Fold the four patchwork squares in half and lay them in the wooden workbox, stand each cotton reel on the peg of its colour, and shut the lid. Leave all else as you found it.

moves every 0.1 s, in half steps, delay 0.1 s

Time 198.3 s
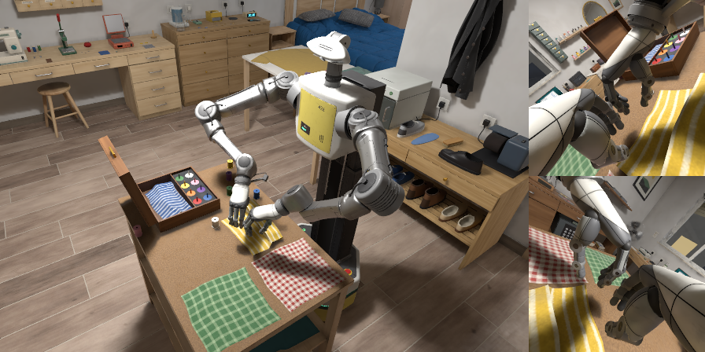C536 R480741504495597475480474405026t515529634i524572636m507571635r489572631e439678612 L495739491479598500598521503026t515470634i525428635m506429636r488428631e581647438

R501504503i500499500 L501504503t500499500m500501500
R502510501t501504500i500495500m500497500r500496500 L501512503t501496500i500504500m500505500r500503500
R502518501501498498500t501505500i500494499m500496500 L501520503499500497500t501495500i500505500m500506500r500504500
R504522501503498499500i500494499m500496500r500495500 L501526503499502494500t501495500i500505500m500506500e479508503
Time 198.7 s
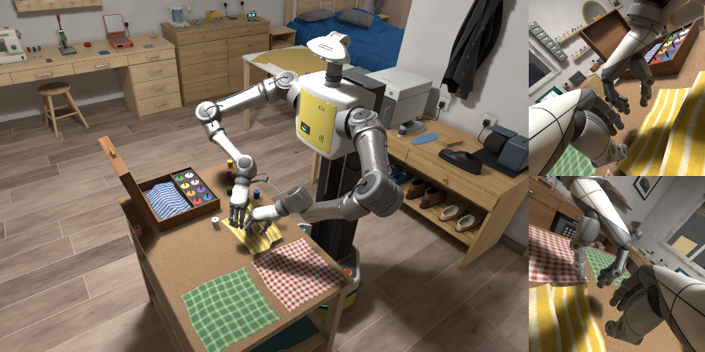C536 R480743504495597475480475405022t515531634i524569636m507570635r489570631e439679612 L495741491479598500598521503021t515468634i525430635m506431636r488429631e580648438

R504528501503500499500t501504500i500495500m500496500r500495500 L502532504499502494500t501495500i500505500m500506500r500504500e473512504
R504532501504500501500t501504500m500496500r500495500 L502536504500500493500t501496500i500505500m500506500r500504500
R503536499506500499500i500496500m500496500r500495500 L505540506500500493500t501496500i500505500m500506500r500504500
R504536501506500499500t501504500i500495500m500496500r500495500 L507538507500500493500t501496500i500505500m500506500r500504500
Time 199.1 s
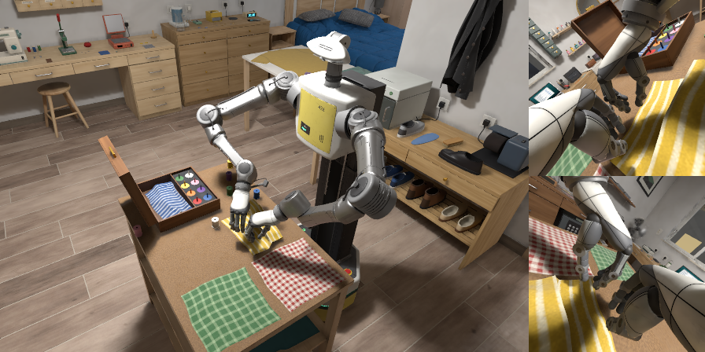C536 R481749504496597478481478404011t516537634i524563635m507565635r489564631e441682611 L496748492484599500599516502008t516462634i525437635m506439636r488435631e576650439

R504532501506500499500t501504500i500495500m500496500r500495500e506508487 L507534507t501496500i500505500m500505500r500504500
R503524499506500499500i500495500m500496500r500495500 L507528507501500496500t501496500i500506500r500504500
R501518498t501504500i500495500m500496500r500495500 L505520506501500496500t501496500i500505500r500504500
R502514501503500499500m500495500r500497500 L505514506t501496500r500504500
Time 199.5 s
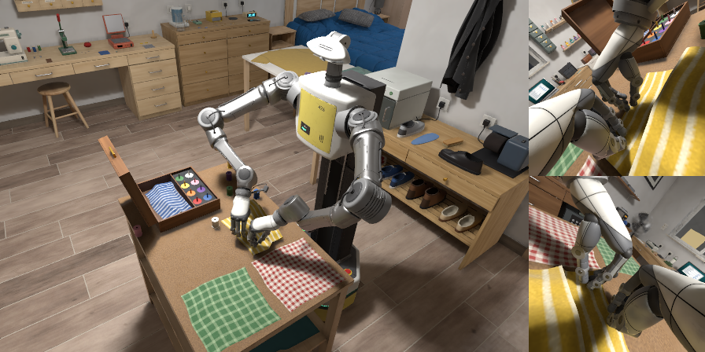C536 R481756503497598482481482404001t517541634i525557636m507560635r489558631e442684609 L497756493488599500599512502000t517458634i525443636m506445636r488439631e574655439

Rt501504500m500496500 L504506505498500499500t501492497i499505498m500503498r500505500
R501500503t501504500i500497499m500495500r500498500 Lt502481492i497511495m500506497
Rt501504500i500495499m500495500r500496500 L501498503t502478490i497513494m500507496
Rt501505500 Lt501488496i498508497m500503499
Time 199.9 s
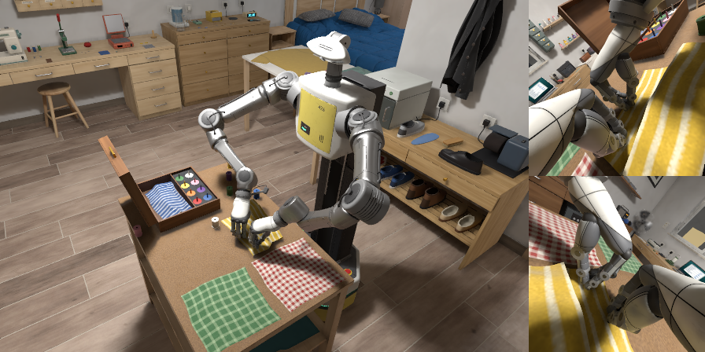C536 R481758503497598483481483403000t517544635i525555636m507554635r489554631e443685608 L498757493489599500599511502000t518453633i525445635m506447635r488445631e573657440

Rt501506500 Lt500499499i499503499m500499500
Rt501507498m499497499 Lt500500499i499502499
Rt502518493i497490496m499493497 Lt500500499
Rt504530487i495483493m499490495 Lm500501500
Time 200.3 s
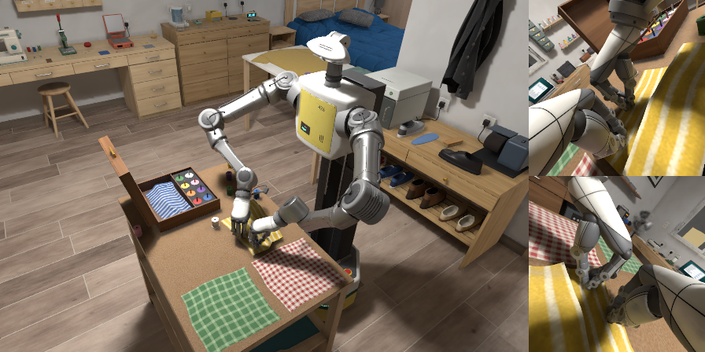C536 R481758503497598483481483403000t517545636i526554636m507553636r489551631e443685608 L498757493489599500599511502000t518455633i525444635m507446635r488445631e573657440

R500502500t505536481i494479490m499488493
Rt504534482i494479490
Rt504534482m499490494
R501500503t504531483
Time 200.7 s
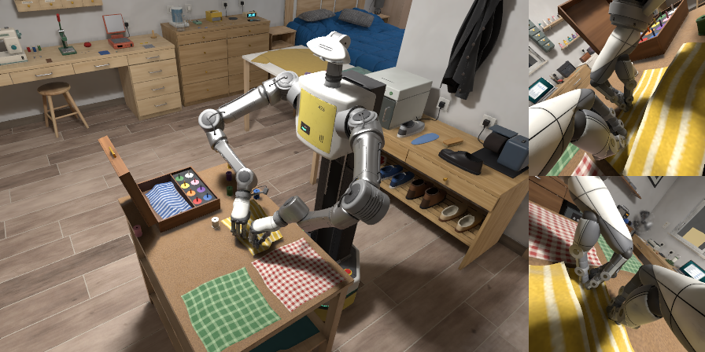C536 R481758503497598483481483403000t518550634i526556636m505544632r489551631e443686608 L498757493489599500599511502000t518456633i525445635m507447635r488445631e573657440

Rt504530484m500498499
R501500503t504530484
Rt504530484
Rt503530484 Lt500497500
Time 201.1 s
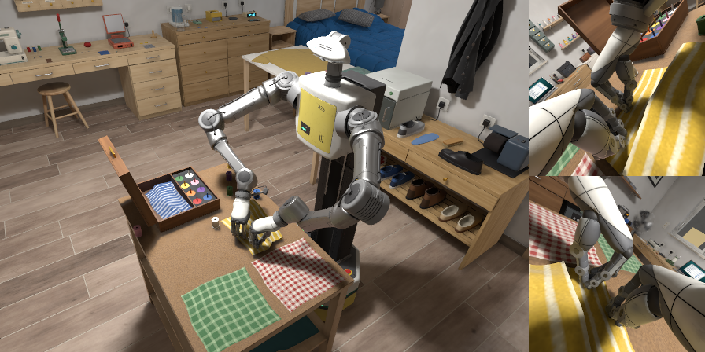C536 R481759503497598483481483403000t519551633i527555636m505543631r488551631e443686608 L498757493489599500599511502000t518456634i525445635m507447635r488445631e573657440

Rt503530484
Rt503530484
R502500501t503530484
R502502501t503530484
Rt503530484
Rt503530484
R501502503t503529484
Rt503529484
R502504501t503529484
Rt503529484
Rt503529484
Rt503529484
Rt503529484
Rt503529484
Rt503529484
Rt503529484
Rt503529484
Rt503529484
Rt503529484
Rt503529484
Rt503529484
Rt503529484
Rt503529484
Rt503529484
Rt503529484
Rt503529484
Rt503529484 Lt500497499i499503499
Rt503529484 Lt500497499
Rt503529484 Lt500497499
Rt503529484 Lt500497499
Rt503529484 Lt500497499
Rt503529484
Rt503529484
Rt503529484
Rt503529484
Rt503529484
Rt503529484 Lt500498499
Rt503529484
Rt503529484
Rt503529484
Rt503529484
Rt503529484
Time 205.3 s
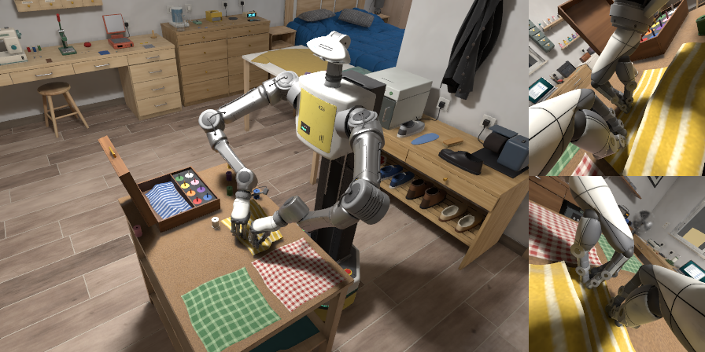C536 R481759503497598483481483403000t519551633i527556636m505543631r488551631e443686608 L498757493489599500599511502000t518455634i525444635m507446635r488445631e573657440

Rt503529484
Rt503529484
Rt503529484
Rt503529484
Rt503529484
Rt503529484
Rt503529484
Rt503529484
Rt503529484
Rt503529484
Rt503529484
Rt503529484
Rt503529484
Rt503529484
Rt503529484
Rt503529484
Rt503529484
Rt503529484
Rt503529484
Rt503529484
Rt503529484
Rt503529484
Rt503529484 L505498503501500498500
Rt503529484 L510498507501498498500
Rt503529484 L515500513499498497500
Rt503529484 L519500515499498497500e492498502
Rt503529484 L522500517499498497500
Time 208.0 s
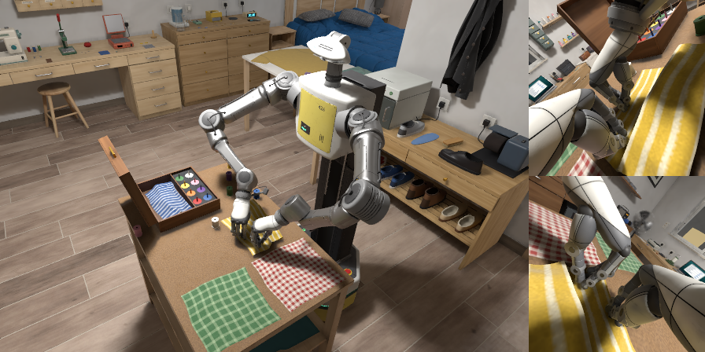C536 R481759503497598483481483403000t519551633i527556636m505543631r488551631e443686608 L500757495490600500600510503000t518455634i525444635m507446635r488445631e574657440

Rt503529484 L524498518501498496500
Rt503529484 L528500519501498496500t500494499i499505499m500503500r500504500
Rt503529484 L528500519499498497500t502482493i498511495m499507497
Rt503529484 L525500520498496499500t503471486i496518492m499510495
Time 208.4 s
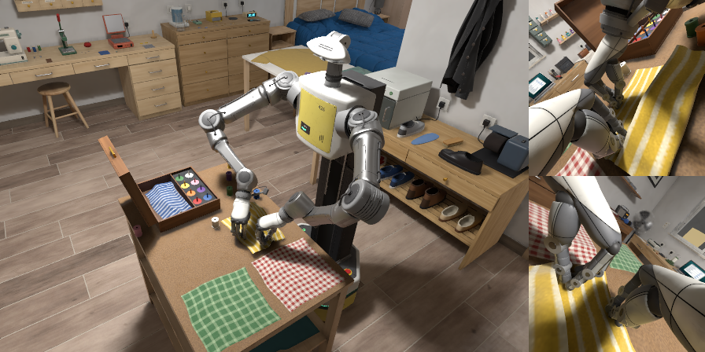C536 R481759503497598483481483403000t519551633i527556636m505543631r488551631e443686608 L505757498493600500600507505000t518455634i525445636m507447635r488447631e573657440

Rt503529484 L524500521500496500500t504469484i495518491e510520500
Rt503529484 L527500521500496500500t503471485e522530500
Rt503529484 L528500519500496500500t503472486
Rt503529484 L527498521500496500500t503474486m499507496
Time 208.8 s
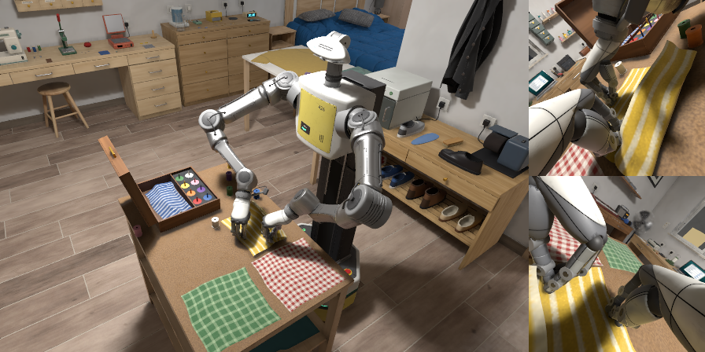C536 R481759503497598483481483403000t519551633i527556636m505543631r488551631e443686608 L510757502493600499600507507000t519450632i527445636m506450634r488449631e576661440

R499504502t503529484 L526500522500494500500t503474486m499509495
Rt503529484 L528500524499494502500t503475486
Rt503529485 L530500523501494503500t503475486
Rt503529485 L529500522501494503500t503475486e503520502
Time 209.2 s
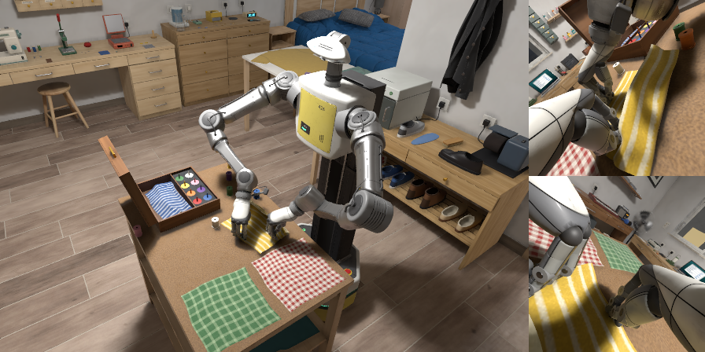C536 R482759503497598483481483403000t519552633i527556636m505543631r488551631e443686608 L515757506492600499599508511000t519448632i528444636m506447636r488449631e578666440

Rt503529485 L529500522500494500500t503475487
Rt503529484 L528500524500494500500t503475487
Rt503528484 L529502525500494500500t502476486
Rt503528484 L529502525499494502500t502476486
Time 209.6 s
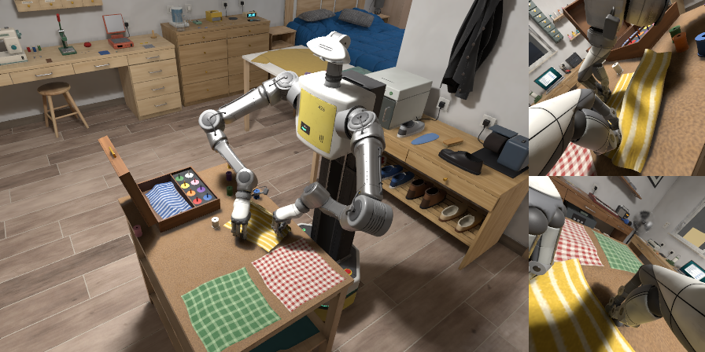C536 R482759503497598483481483403000t519552633i528556636m505543631r488551631e443686608 L520757510490600499598510515000t519448632i528444636m506447636r488449631e579671441

R498502503t503528484 L526500522499494502500t502476486i492520491
Rt503528485 L524498521499494502500t502476487e499526509
R499504502t503528485 L523500523499494502500t502476487e497526508
Rt499494502i497498499m502512505r500505500 L525500524499494502500t502476486i493521490e499530509
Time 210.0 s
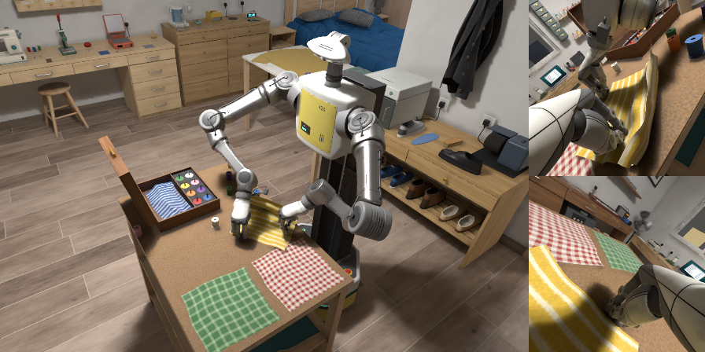C536 R482759503497598483481483403000t519552633i528556636m505543631r488551631e443686608 L526757514489599498598511519000t519448632i527443636m506453633r488449631e581678442

R499506502 L525500524499494502500t503475486e508536510
Rr500503500 L523500523499494502500t503475486e521544512
R499506504t499494501i499496499m501505502 L521500522499494502500t503475486e527546514
Rt499496500i499495498 L521500519499494502500t503475486e523540513
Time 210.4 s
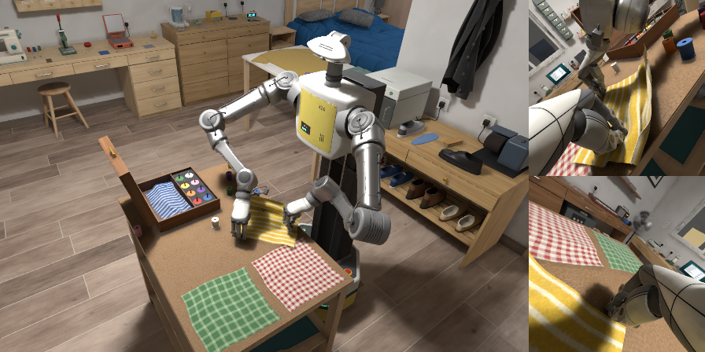C536 R482759503497598483481482403000t519551633i526560637m506550634r488555631e443686608 L531757519488599497596513524000t519448632i526443636m506453633r488449631e583686445

Rt500499499i498493497m500503501 L518498517t503475486e510526510
Rt506528485i493475489m499491497r500496500 L513498513500498500500t503475486
L508500510500498500500t503475486
Rm500493497 Lt503475486
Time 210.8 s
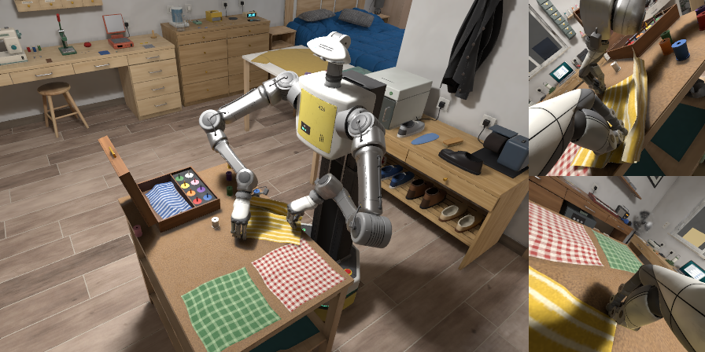C536 R481759503497598483481482403000t519553632i527558637m505546633r488553631e443687608 L534757522487599496596513526000t519448632i526443636m506453633r488449631e586692447

R501504503t503526486i492475489 Lt503475486
Rt503526486 Lt503475486
Rt503526486 Lt503475486
R502504504t503527485 Lt503475487
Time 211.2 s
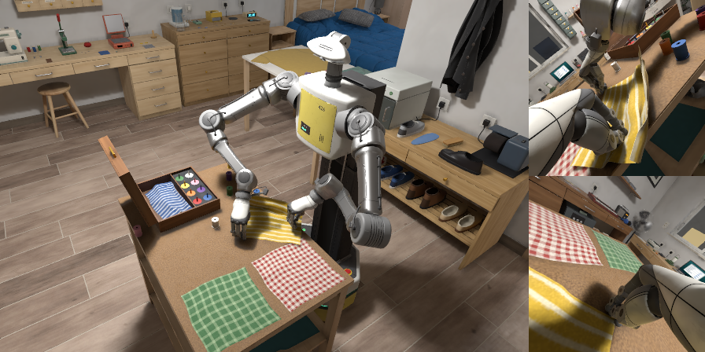C536 R481759503497598483481482404000t519553632i528557637m505542631r488551631e443687608 L535758522487599496595513527000t519448632i526443636m506453632r488449631e586693448

Rt503527485 Lt503475487
Rt503527485 Lt503475486
Rt503527485 Lt503475486i494522490
R502498501t503527485e501496498 L501492503t503475486e500490500
R502484501t503527485e501482498 L501478503t503475486e500476500
R501464503t503527485e501464498 L503462502t503475486e498460499
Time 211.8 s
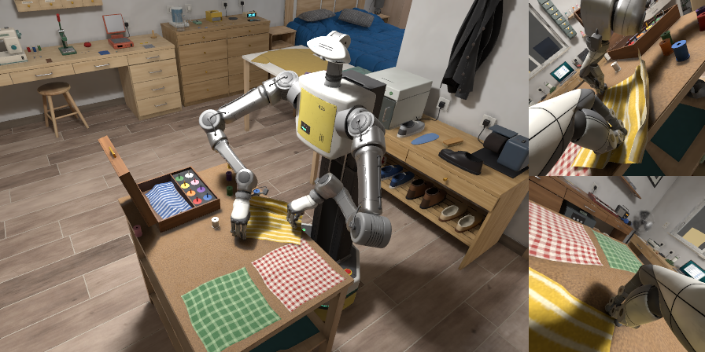C536 R481759503497598483481483403000t519553632i528557637m505543631r488551631e443686608 L534756522487599496595513527000t519448632i526442637m506454632r488449631e586693448

R502448504t503527485e498452499 L503448502t503475486e499452497
R502444504t503527485e497448498 L501444503t503475486e499450497
R501450503t499493502i497498499m501512505r500504500e498452499 L499450502t503475486e499452497
R499456502e500456500 L501456503t503475486e498454499
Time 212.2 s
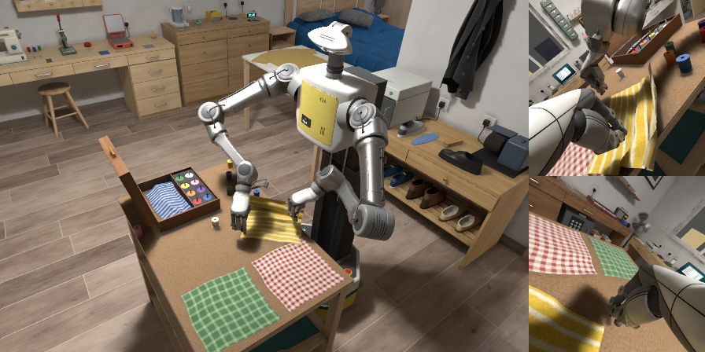C536 R481748503497598483481483403000t519553632i528557637m505543631r488551631e443677608 L535746522487599496595513527000t519448632i525442637m506454632r488449631e586684447

R499456502e500458500 L501456503t502492496i498512495m500496500r500496500e498454499
R502456501t500507498i497490496m500504501e501458498 L501458503t501496497i498510496m500495501e498456499
R502466501t500508497i497489496m500503501e503466499 L501466503t501498498i498508497e498458499
R501484503t500502499i498492497m500504502e504480501 Lt500499499i498506498m500497502e500474500
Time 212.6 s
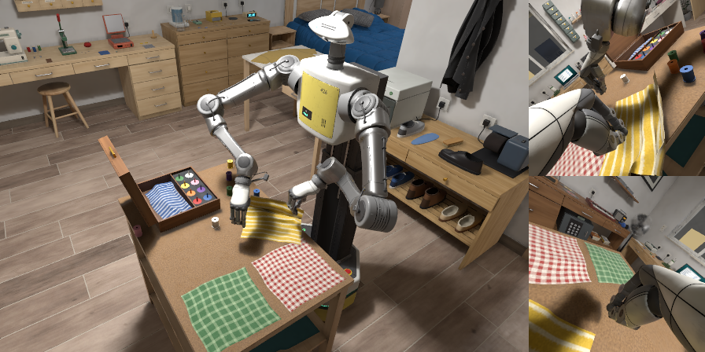C536 R481740503497598483481483403000t519552633i526559637m506549632r488555631e443668608 L535737522487599496595513527000t519449632i526442636m506451632r488445631e586675447

R501496503t499496501i499495499m500505503 Lt499504500i499503499m501495502
Rt499495501
Rt499496500 Lm500495502
Ri499496498 Lt499503501
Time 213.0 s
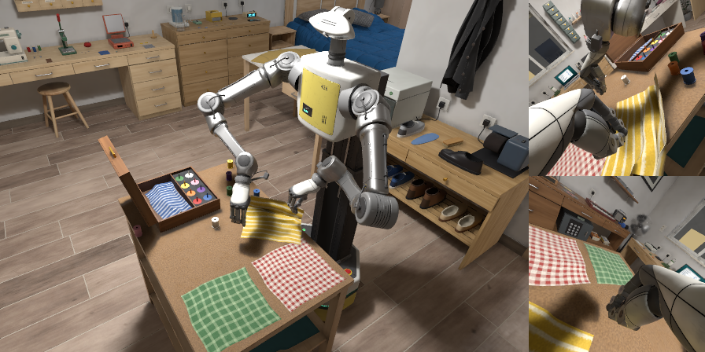C536 R481739503497598483481483403000t519550633i526559637m506550633r488555631e444666608 L535737522487599496595513527000t519451631i526442636m506451632r488445631e586672448

Rt500498500
Rt500500499i499497499 Li500502500m500496503
Rt500501499 Lm500497502e525510502
Le557524509
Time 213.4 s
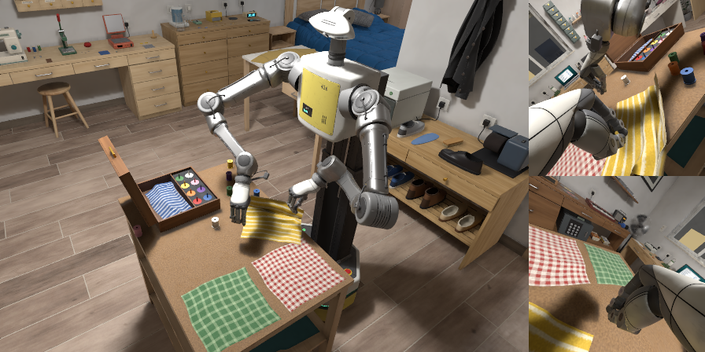C536 R481739503497598483481483403000t518547633i526556636m506550633r488555631e444666608 L535736522487599496595513527000t518453632i526443637m506448634r488445631e586672448

Rt500501500 Li499502499e574532516
Ri500500499m500503501 Le576534520
Le574534523
Rt500501499 Lm501500500e570534528
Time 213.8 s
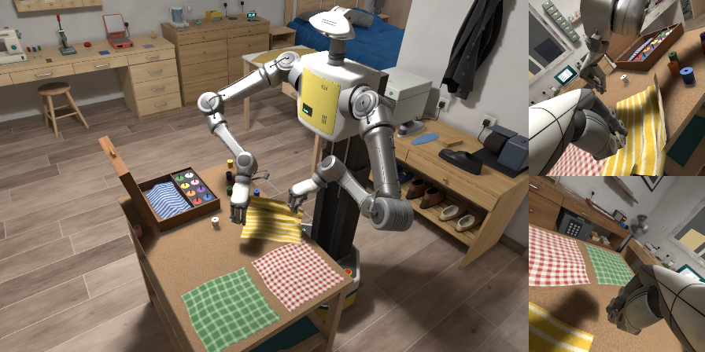C536 R481739503497598483481483403000t518546633i525555636m506553635r488555631e444666608 L535736522488599496596513527000t518454632i526444636m506446635r488445631e600678451

R501498503i501503501 Le566534530
R506496509t499497500i501505501m500504501r500504501 L501498496501500503500t499504500i500498500m501496500r500496501e552514516
R515492517t498486501i503514502m501512502r500509500 L501498484501502503500t498513501i501488502m500489501r500491500
R523486527t496478501i501521501m500515501r500519501 L500498471501506506500t496521501i501481501m500484501r500481501
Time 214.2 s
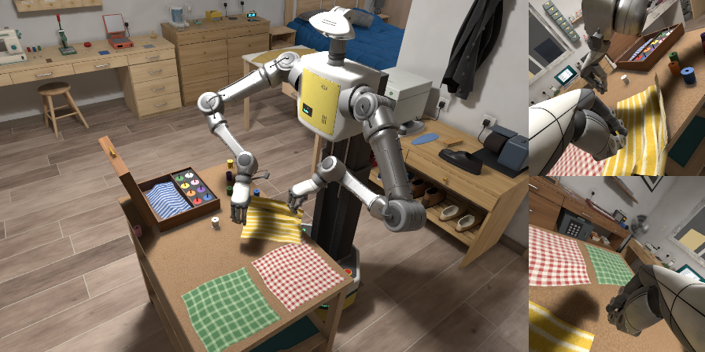C536 R482738504497598483481483403000t518544633i526557637m506556635r488557632e443666608 L535736521487599497596513526000t518456632i526443636m507444635r488443631e613684456

R531484536t497480500i501521501m500518500r500514500 L498498460503508507500t497518501i500483501m500483500r500486500
R541482542503500499500t498489500i499514499r500509499e496496509 L496496449505508506500i499487499m500487499r500490500
R552480548i499506498r500506499e497496505 L496494442505508506500i499496499m500493500r500494499
R558480549506500499500t500500501i499500498e499500502 L495494436508506506500t500501500r500496500
